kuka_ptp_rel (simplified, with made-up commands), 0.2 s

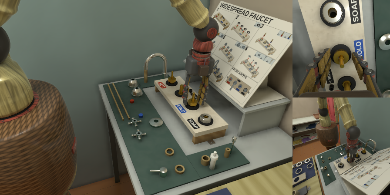R joints -13 33 31 74 1 44 96, 656 144 88, -5 0 -100, -99 -10 5, 52. Torso joints 253. Camera 398 -597 599, 8 83 -55, 100 -10 -1

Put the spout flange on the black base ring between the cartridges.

; hold
